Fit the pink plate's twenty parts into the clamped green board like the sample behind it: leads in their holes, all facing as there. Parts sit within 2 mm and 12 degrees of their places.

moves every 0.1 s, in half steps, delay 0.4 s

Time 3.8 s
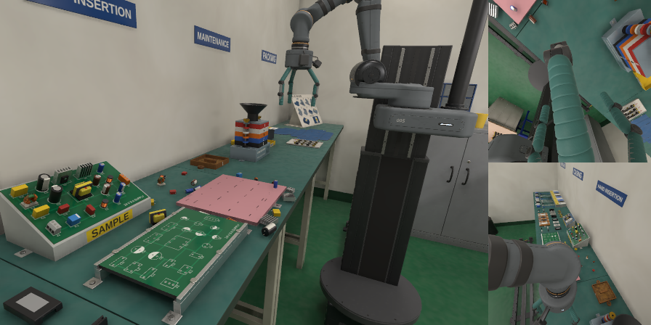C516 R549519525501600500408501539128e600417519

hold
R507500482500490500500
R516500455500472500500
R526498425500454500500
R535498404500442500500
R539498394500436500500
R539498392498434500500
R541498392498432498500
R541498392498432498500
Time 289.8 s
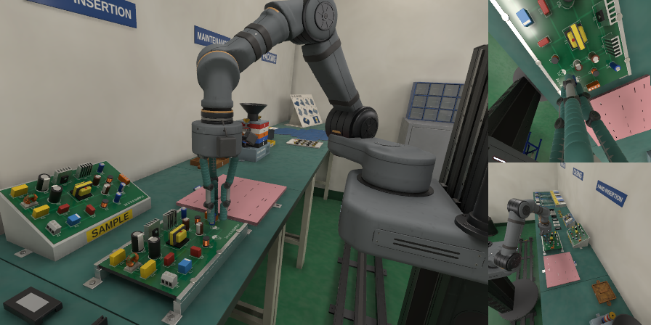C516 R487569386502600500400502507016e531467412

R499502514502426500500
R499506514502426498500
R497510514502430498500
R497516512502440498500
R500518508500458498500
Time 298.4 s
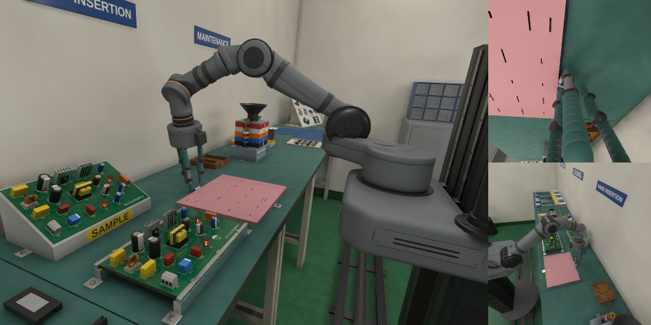C516 R460582463511598517412518455037e505486442

hold
R500500500
hold
hold
hold
hold
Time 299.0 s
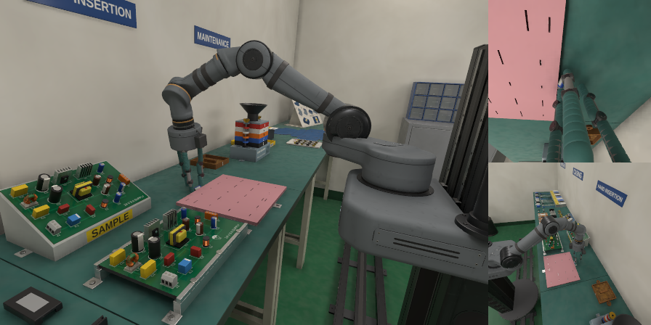C516 R460583463511598517412518455033e505486442

hold
R494490502
R490480504
R496474494498494500500
R505472480496486502500
R518478449492470504500e539468484
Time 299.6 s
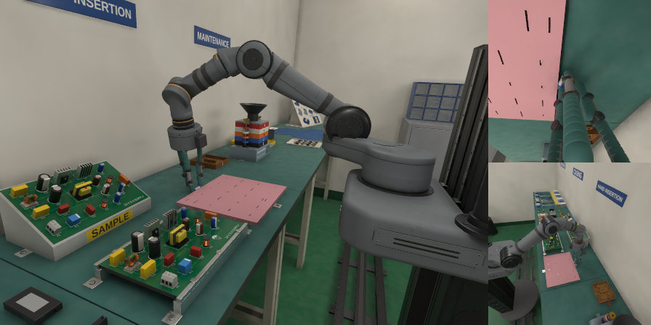C516 R460583463511598517412518455030e505486442

R528490421486454505500e551466480
R534498406484446505500e555466475
R532502410484448507500
R523512433488462505500
R514520461492478502500
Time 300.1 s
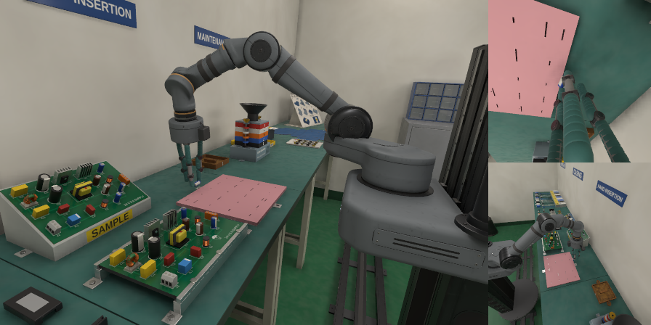C516 R461577456506599514421513441030e509481440

R505520484494490500500
R500512496
hold
hold
hold
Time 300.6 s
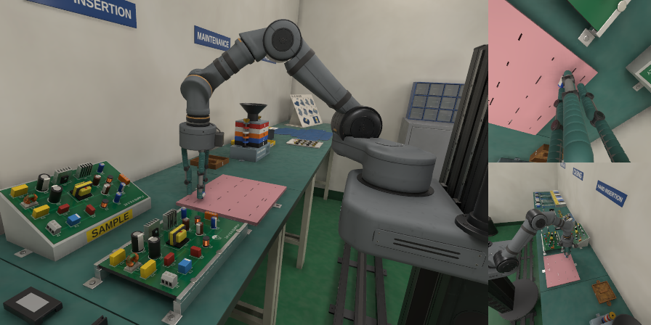C516 R468579439499600505446504416030e520475435

R500500500500500500510
R500500500500500500505
hold
hold
R500496500
R502488500
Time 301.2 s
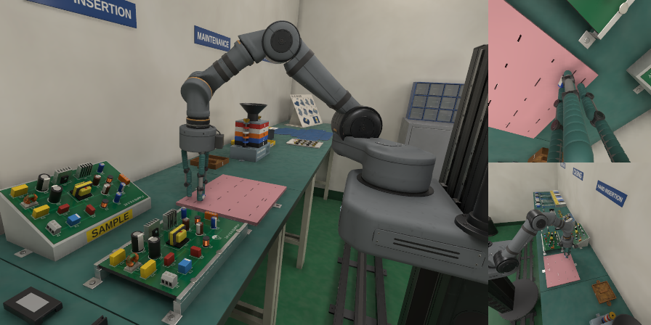C516 R468580438499600504446503416030e519476435

R500482500500512500500
R500482500500534502500
R500484502498554502500
R500488502498568502500
R498492502498574502500
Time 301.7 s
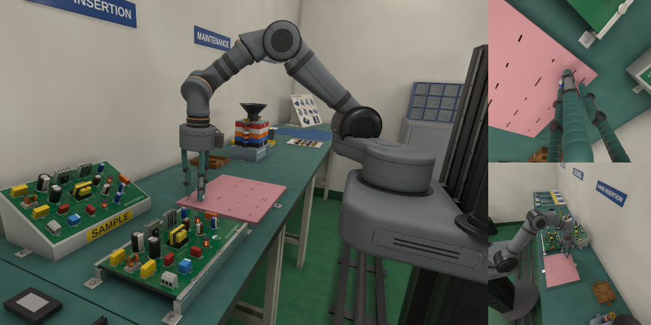C516 R468579438499600504446503416035e520475435

R498494500498574500500
R500494502498574500491
R500494502498574502500
R500494502498574502500e506504504
R500496502498574502500
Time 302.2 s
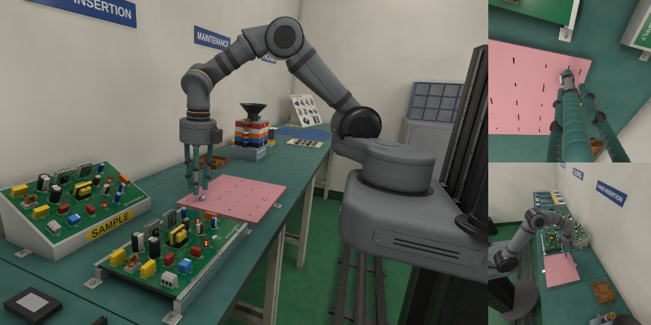C516 R468575439499600504412501453035e521474435

R500496502498574502500
R500496500498574500500
R498496500498574500500
R498496502498574500500
R500496502498574500500
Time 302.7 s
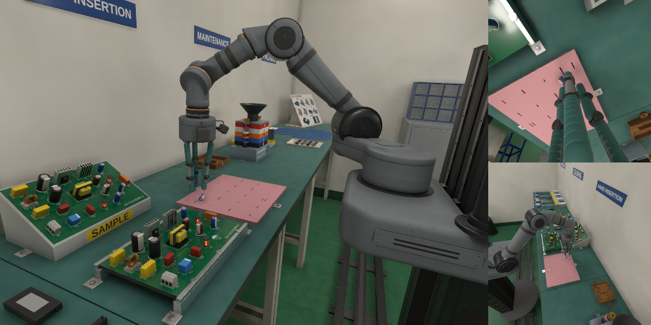C516 R468574439500600503402499521026e521474436

R500496502498574500500
R498496502498574500500e504508506
R498496502498574500500
R500496502500574500500
R500496500500574500500
